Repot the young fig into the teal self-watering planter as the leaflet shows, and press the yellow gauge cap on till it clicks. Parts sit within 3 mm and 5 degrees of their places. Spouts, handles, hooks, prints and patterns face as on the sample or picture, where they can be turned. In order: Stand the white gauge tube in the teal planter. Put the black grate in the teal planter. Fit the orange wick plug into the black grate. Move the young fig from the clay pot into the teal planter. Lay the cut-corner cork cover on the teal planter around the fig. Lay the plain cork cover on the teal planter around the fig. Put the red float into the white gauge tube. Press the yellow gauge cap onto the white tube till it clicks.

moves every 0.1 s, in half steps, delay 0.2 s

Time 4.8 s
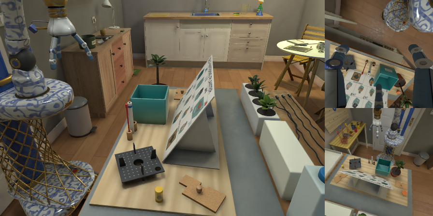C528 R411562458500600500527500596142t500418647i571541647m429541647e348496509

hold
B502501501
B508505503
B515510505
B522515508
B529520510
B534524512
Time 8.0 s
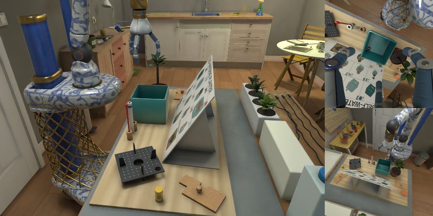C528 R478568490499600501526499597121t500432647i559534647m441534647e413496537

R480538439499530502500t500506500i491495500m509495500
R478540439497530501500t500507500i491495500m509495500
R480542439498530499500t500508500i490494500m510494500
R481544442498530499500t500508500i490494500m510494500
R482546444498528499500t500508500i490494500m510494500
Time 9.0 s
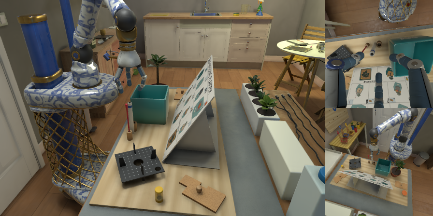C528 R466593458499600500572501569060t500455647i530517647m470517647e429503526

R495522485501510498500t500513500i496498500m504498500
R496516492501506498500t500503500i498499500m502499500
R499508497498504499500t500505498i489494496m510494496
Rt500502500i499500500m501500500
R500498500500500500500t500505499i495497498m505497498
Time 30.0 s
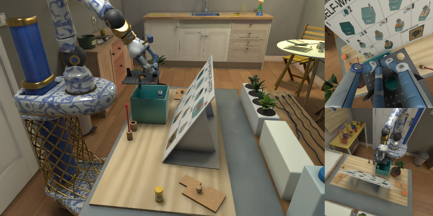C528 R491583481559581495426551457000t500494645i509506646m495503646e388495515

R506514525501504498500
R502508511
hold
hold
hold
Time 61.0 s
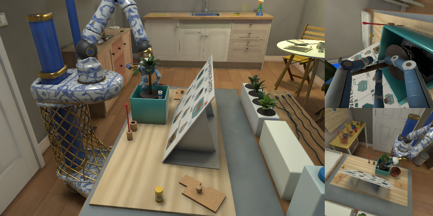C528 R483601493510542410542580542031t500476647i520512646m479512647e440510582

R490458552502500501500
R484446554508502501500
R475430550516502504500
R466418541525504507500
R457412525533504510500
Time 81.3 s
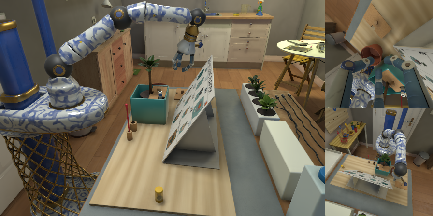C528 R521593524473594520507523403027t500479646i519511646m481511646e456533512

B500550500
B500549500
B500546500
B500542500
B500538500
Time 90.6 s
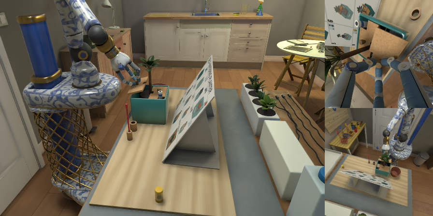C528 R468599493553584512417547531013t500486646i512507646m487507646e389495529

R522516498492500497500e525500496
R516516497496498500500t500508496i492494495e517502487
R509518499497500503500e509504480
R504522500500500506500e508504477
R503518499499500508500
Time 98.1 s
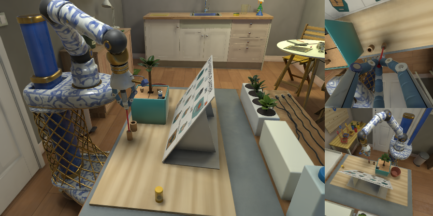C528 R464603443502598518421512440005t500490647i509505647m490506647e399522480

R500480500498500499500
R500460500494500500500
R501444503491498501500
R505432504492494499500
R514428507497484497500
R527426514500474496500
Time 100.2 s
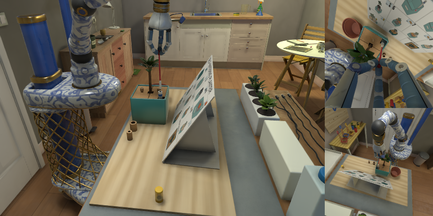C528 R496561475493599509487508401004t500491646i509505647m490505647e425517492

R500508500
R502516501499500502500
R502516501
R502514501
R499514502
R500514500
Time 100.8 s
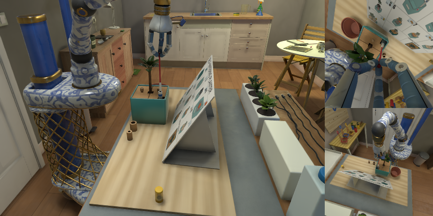C528 R497563476492599509487508401004t500491646i509505647m490505647e425518492

R500508500
Ri488495493
hold
hold
R500512500
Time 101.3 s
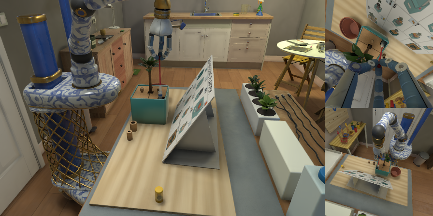C528 R497566476492599509487508401004t500491646i509505647m490505647e424518491

R500528500
R500542500e493498495
R500552500
R500552500
R500552500
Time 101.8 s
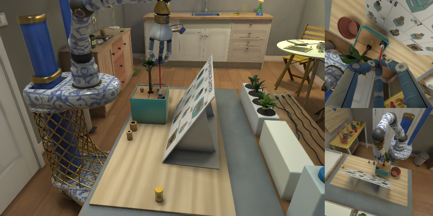C528 R497572476492599509487508401004t500491646i509505647m490505647e424518490

R500554500
R500556500
R500556500
R500556500
R500546500
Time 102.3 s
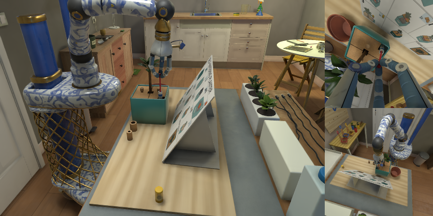C528 R497587476492599509487508401004t500491646i509505647m490505647e423520487

R500536500
R500526500
R500520500
R500512500
hold
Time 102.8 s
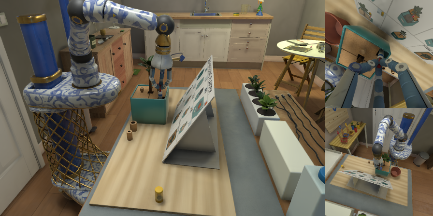C528 R497599476492599509487508401004t500491646i509505647m490505647e423523484

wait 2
Rt500504498i494497497m506497497
Rt500501500i499500500m501500500
Rt500499500i501500500m499500500
Rt500498500i501501500m499501500
Rt500498499i502501499m498501499
Rt500497499i502501499m498501499
Rt500495500i504502500m496502500
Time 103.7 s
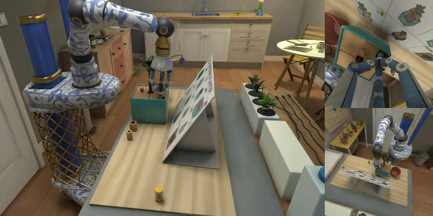C528 R497600476492599509487508401008t500489647i511506647m488506647e423524484

Rm497502500
hold
Ri501501500
hold
hold
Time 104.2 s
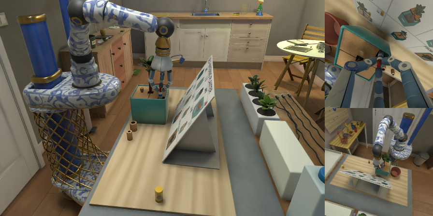C528 R497600476492599509487508401018t500483646i515508647m485509646e423524484

R501492498508500507500
R501484496516500514500
R505482493521500518500
R507478494523500519500
R517476489517500513500
R523474485m501500500
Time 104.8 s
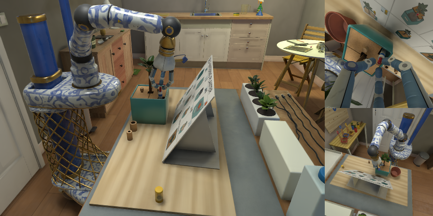C528 R497597475482596521486519403018t500483646i515508647m485509646e429529482

R516468487496500499500
R507464492488500491500
R499464497486500491500
R492470499490500492500
R494482500
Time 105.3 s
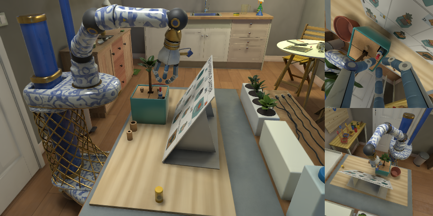C528 R501588472482596521485519403017t500483646i515508647m485509646e435532483

hold
hold
hold
hold
B500496500
B500488500
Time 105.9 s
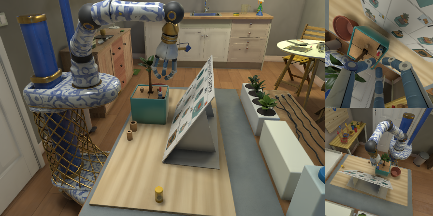C528 R500585472484597518486516402017t500483646i515508647m486509646e432528484

B500479500
B500472500
B500465500
B500459500
B500454500
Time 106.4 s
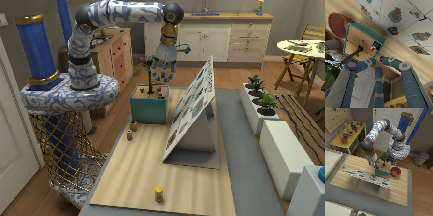C528 R499585464484597518486516402017t500483646i515508647m486509646e431528476

B500451500
B500449500
B500447500
B500448500
B500450500
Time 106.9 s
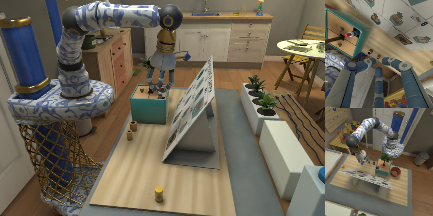C528 R496585439484597518486516402017t500483646i515508647m486509646e428528451

B500453500
B500457500
B500463500
B500470500
B500477500
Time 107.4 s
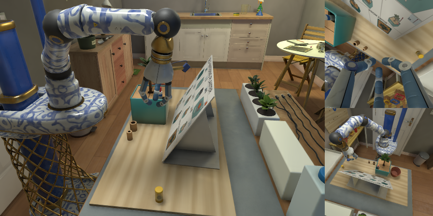C528 R492585412484597519486516402017t500483646i515508647m486509646e424528425

B500485500
B500493500
hold
hold
hold
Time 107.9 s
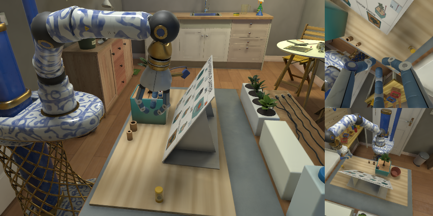C528 R491585401484597519486516402017t500483646i515508647m486509646e423528414

hold
R500512487501508498500t500495500i504502500m496502500
R503528474503516499500t500490500i509505500m491505500
R504546455505526498500
R507558441506536496500
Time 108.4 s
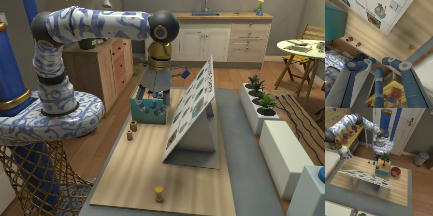C528 R491586401485597519484516403019t500483646i515509647m485509646e423529413

R506568426506546496500
R508576415507550494500
R507582413507552494500
R507584417506550496500
R507580430506542496500
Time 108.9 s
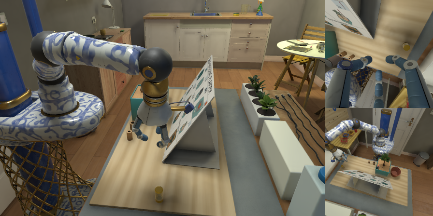C528 R493603383497596528451523416037t500474646i523513647m477514646e423541405

R507572447506534496500
R504554465506526496500
R503538480503518497500
R502518490501510498500
hold
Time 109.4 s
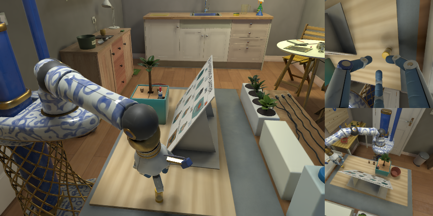C528 R494623367512593534425530441037t500474646i523513647m477514646e426559399

R500500500
hold
R500502500
R502512501
R501524503499498502500
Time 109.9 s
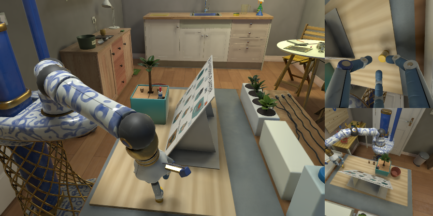C528 R495625366514593533423531445037t500474646i523513647m477514646e425560398

R502530501
R500530500
R500528500
R500524500
R500514500
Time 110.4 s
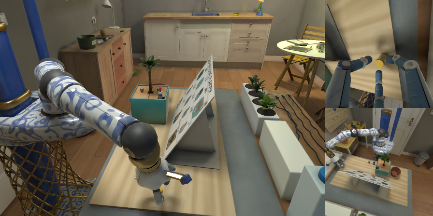C528 R495632366513593533423530444037t500474646i523513647m477514646e426564398

hold
hold
Rt500502500i497498500m502499500
Rt500505500i495497500m504498500
hold
Rt500505500i495497500m504498500
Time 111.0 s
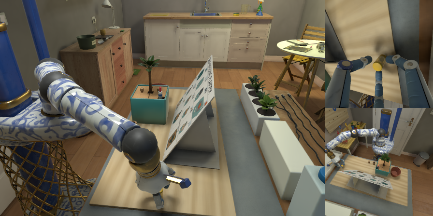C528 R495635366513593533423530444037t500474646i523513647m477514646e426565398

Rt500505500i495497500m504497500
Rt500505500i495497500m504497500
Rt500505500i495497500m504497500
Rt500504498i494497497m505497497
Rt500513493i482490489m517490490
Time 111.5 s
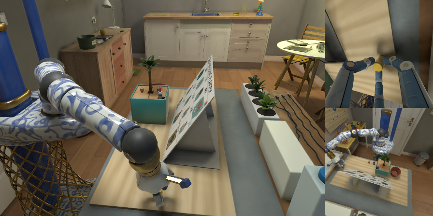C528 R495635366513593533423530444023t500481647i516509647m482510647e426565398

Rt500522487i472484479m527484481
Rt500523486i470483477m530483479
Rt500522487
Rt500521488m528485480
Ri470483477
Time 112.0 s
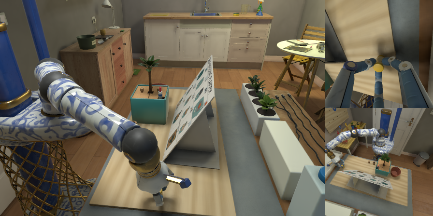C528 R495635366513593533423530444017t500485645i514508646m484508645e426565398

hold
R500498500498500499500
R499488502490500503500
R501474503482500508500
R502452507479498509500
R503434514481494510500
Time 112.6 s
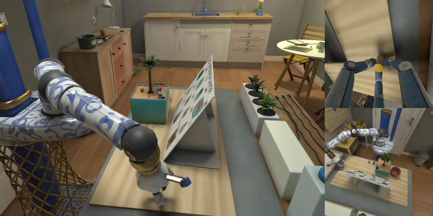C528 R495634366512595530423528443017t500485645i515508646m485508645e425563398

R501422537490490511500
R504414563498486512500
R507418586499482515500m529486480
R509430602501480515500
R510442612501478515500
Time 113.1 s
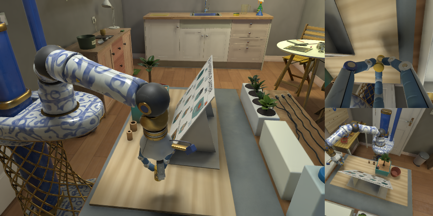C528 R495616373501598518425513435017t500485645i515508646m485508645e425547403

R511450615503478516500
R512458617503478516500
R513464620503478516500
R511466621503478514500
R511470621504476512500
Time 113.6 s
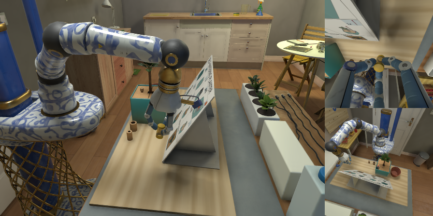C528 R498601403483597516439503421017t500485645i515508646m485509645e430534414

R509474621505476510500t500520489i469484476
R508476622505476510500
R504478623507476509500
R502480622508474507500
R498482621509472505500
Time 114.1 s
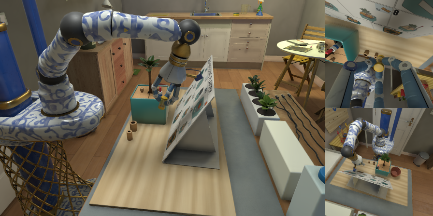C528 R501593436469594513458499409017t500485645i515508646m485509645e439530426

R497484618510470502500
R494490602511468500500
R492494585511470500500
R494498556511474500500
R496502528509480499500
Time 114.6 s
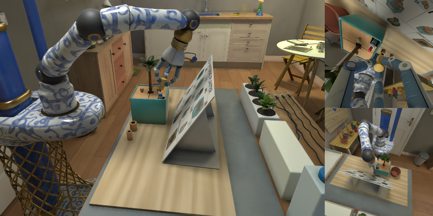C528 R500588468463592511485505401017t500485645i515508646m485509645e446529437

R497502509505488498500
R499500502503496499500
R501500498
hold
Ri468484475
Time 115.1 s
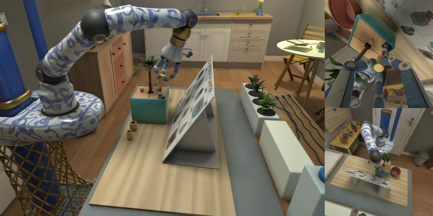C528 R499588476462592510501511401017t500485645i515508646m485509645e448530440

hold
R500502500499500497500
R500504500496500492500
R500508500495500492500
R500512500
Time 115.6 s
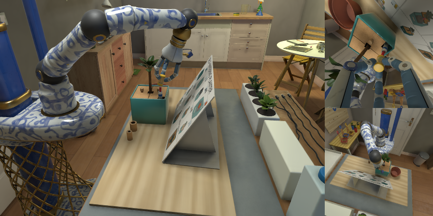C528 R500589476463592510501511401017t500485645i515508646m485509645e448530439

R500514500
R496514499
R494514498
R498512499
R502512501
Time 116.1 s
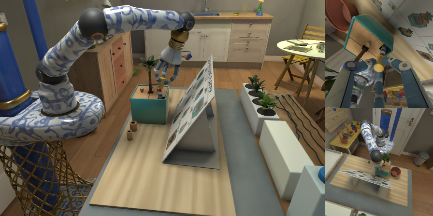C528 R500592476466594508501509400017t500485645i515508646m485509645e447529439

R506512502
R506510502
R504508501
R500506500
R496502499
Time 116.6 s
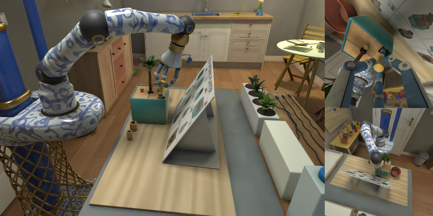C528 R500595476466594508501508400017t500485645i515508646m485509645e448530438

R492500497
R490500498501500496500t501519490i467485475m529486481
R490500498502500488500
R488500498504500478500
R489498496506500472500
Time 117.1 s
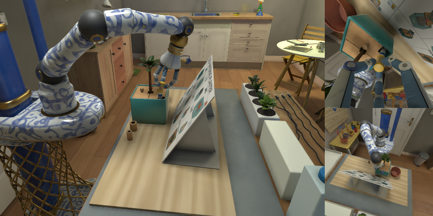C528 R499596476467594508501509400017t500485645i515508646m485509645e446529437

R488498498509500471500
R492500499507500475500
R496502499504500484500
R500502500503500492500
hold
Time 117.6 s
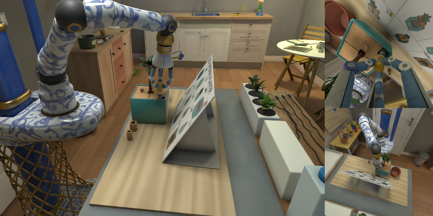C528 R497597476488598512503513401017t500485645i514509646m485509645e433521430

R501498498
hold
hold
R500500500i467484474m529487480
R500504500
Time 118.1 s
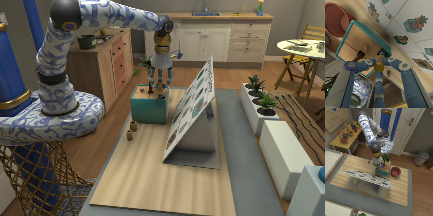C528 R497597476493599514504514401017t500485645i514509646m485509645e431520429

R500510500
R500514500
R498514499
R498518499
R500522500
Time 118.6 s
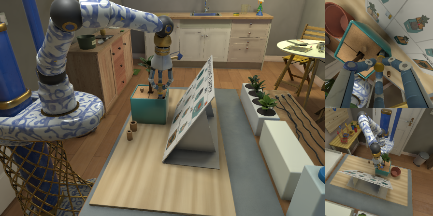C528 R497598476493599514504514401017t500485645i514509646m485509645e431520429

R500524500t500521487i471483478m527484481
R500522500
hold
hold
R500510500
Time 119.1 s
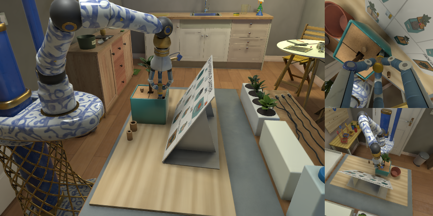C528 R497599476494599514504514401016t500483645i515506645m485506643e431520429

R500500500
R500492500
R500486500
R499486502
hold
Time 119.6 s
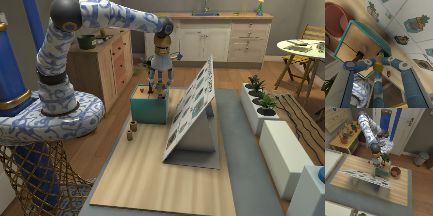C528 R497598476493599514504514401016t500483645i514506645m485506644e431520429

hold
hold
R498506499
R500512500501500498500t500517491i477488485m521489487
R501510498t500506497i492496496m508496496
Rt500499500i501500500m500500501
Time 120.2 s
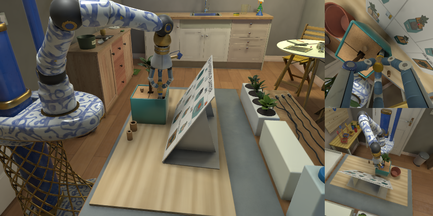C528 R497597476493599514504514401016t500483645i514506645m485506644e431520430

Rt500499500i501500500m499501500
Rt500499500i501501500m499501500
Rt500498499i501501499m498501499
hold
Ri501501500
Rm499501500
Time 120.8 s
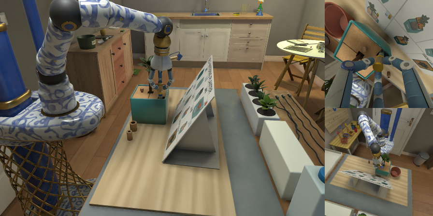C528 R497598476494599514504514401023t500480645i517508645m482508644e431520429

Rt500498501i503503501m499502501
Rm498503502
Rt500497501i503503501m498503502
Rt500498501
R500498500501500503500
R503490499500500511500m499501501
R503480497501500522500
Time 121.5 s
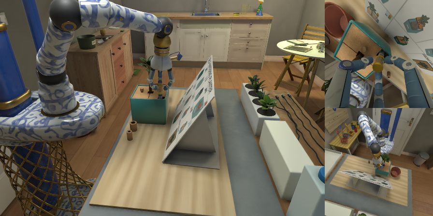C528 R497598476494599514504514401031t500476646i521511646m480511646e431520429

R505474498500500530500
R508472495500502530500t500497500i503502500m497502500
R521472491501504522500t500491500i508505500m493505500
R533472485500508511500t500486500i512508500m488507500
R548470479498510499500t500487500i512507500m488507500
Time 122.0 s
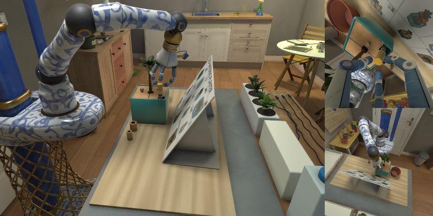C528 R498592474473595515500516401035t500474646i522512646m478513647e439525433

R553466477497510490500i508505500
R532454484497506484500
R500444496499500480500
R467442509499494478500
R447448517498490478500
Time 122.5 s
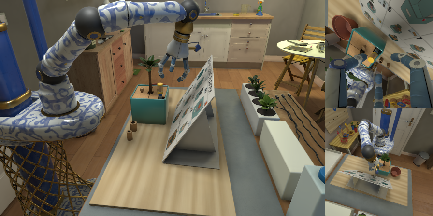C528 R508582470479597516494515401064t500460647i535520646m465520647e445528437

R450462515498490482500
R462476511500492489500
R483490506
R495498502500498500500
R500500500
